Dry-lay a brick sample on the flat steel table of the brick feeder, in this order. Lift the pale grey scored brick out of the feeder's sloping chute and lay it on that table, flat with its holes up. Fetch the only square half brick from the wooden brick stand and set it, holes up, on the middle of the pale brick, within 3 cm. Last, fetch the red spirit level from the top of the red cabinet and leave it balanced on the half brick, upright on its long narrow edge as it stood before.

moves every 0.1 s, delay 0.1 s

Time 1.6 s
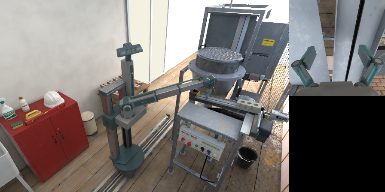C533 R673742619500600500558500582096e649691616

hold
R498495498
R495487496500499499500
R491475489500497498500
R489463482499496496500
R491455472499497496500
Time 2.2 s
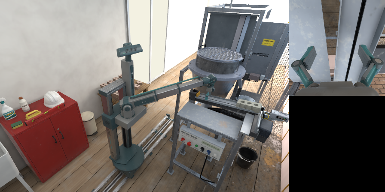C533 R672737616502600500556499583096e648688615

R496452463498498496500
R504454454498499496500
R511459448497500496500
R518465445497501496500
R523470443496502497500
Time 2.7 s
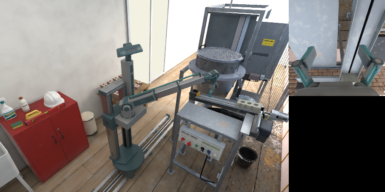C533 R672717599508600497554498584096e644671602

R527475442496502497500
R530479442496502497500
R532482442497501496500
R533484442497501496500
R534486442496500495500
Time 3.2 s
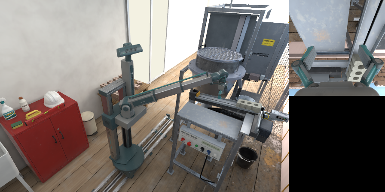C533 R685707574513599492556499583096e654661582

R535487442496500495500
R534488444496500495500
R533489447496501495500
R528492454497501496500
R522494465497501496500
